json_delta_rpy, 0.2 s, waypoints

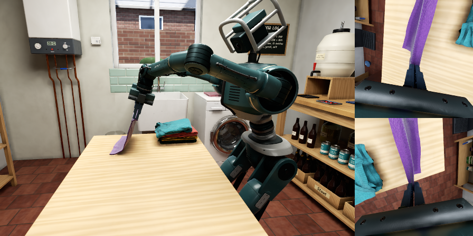R 565 -243 988, 30 -1 -95, 95 0 30, 5. L 564 -18 987, 31 0 -95, -95 1 -31, 2. Base. Camera 522 937 1230, -15 -95 -26, -99 15 1

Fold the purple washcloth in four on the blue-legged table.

{"right": {"position": {"x": -2.6, "y": 14.0, "z": 23.7}, "rotation": {"roll": 0.0, "pitch": -2.0, "yaw": 0.0}, "grip": 0.06}, "left": {"position": {"x": -2.2, "y": 14.5, "z": 23.3}, "rotation": {"roll": 0.4, "pitch": -1.9, "yaw": -0.1}, "grip": 0.00}, "base": {"forward": -0.1, "left": 0.0, "turn_left": 0.0}}
